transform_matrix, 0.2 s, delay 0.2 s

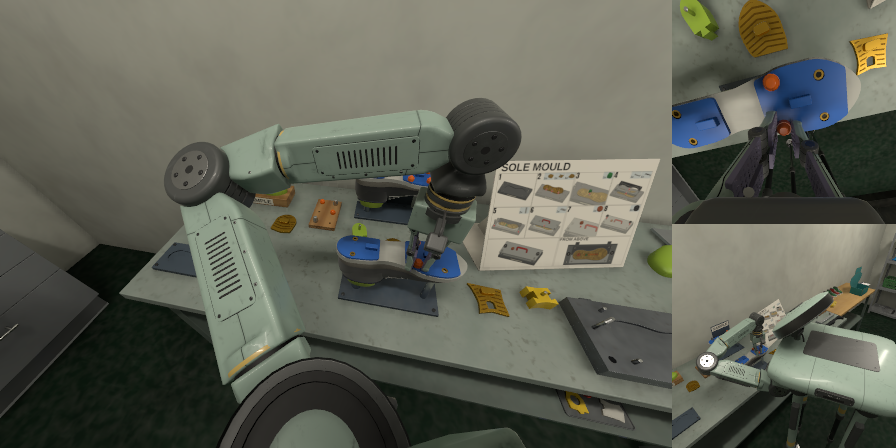R 457 -231 991, 0 1 -100, -60 -80 -1, 17. Base. Head -12 45. Camera 236 -17 1350, 69 -15 -71, -21 -98 0
matrix: 0.796 -0.605 0.001 0.457 -0.605 -0.796 0.008 -0.231 -0.004 -0.007 -1.000 0.991; gripper: 0.017
base: 0.000 0.000 0.000
head: -0.208 0.785

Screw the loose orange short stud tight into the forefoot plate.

matrix: 0.576 -0.817 0.002 0.457 -0.817 -0.576 0.008 -0.232 -0.005 -0.006 -1.000 0.990; gripper: 0.032
head: -0.211 0.784
